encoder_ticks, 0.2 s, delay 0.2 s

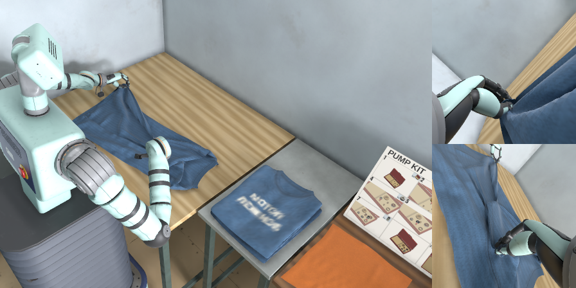R joints 21 29 -32 124 55 -96 44, 396 -88 45, 0 0 -100, 79 61 0, 0, tips 13 36 106, 19 42 106, 6 42 107. L joints 19 62 -28 79 29 0 35, 578 443 41, 57 -8 -82, -81 12 -58, 0, tips 15 -36 103, 19 -48 105, 4 -45 105. Torso joints 259. Base. Camera -218 -955 1174, 52 50 -69, 73 -69 5
2285,2373,1680,3463,2672,957,2544,0,13,36,106,19,42,106,6,42,107,2263,2750,1732,2944,2382,2048,2447,0,15,-36,103,19,-48,105,4,-45,105,259,0,0,2048

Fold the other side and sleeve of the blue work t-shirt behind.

2285,2373,1680,3464,2672,956,2544,0,15,60,94,16,28,99,4,32,101,2275,2750,1725,2924,2382,2053,2446,0,15,-50,96,17,-37,100,4,-41,103,259,0,0,2048
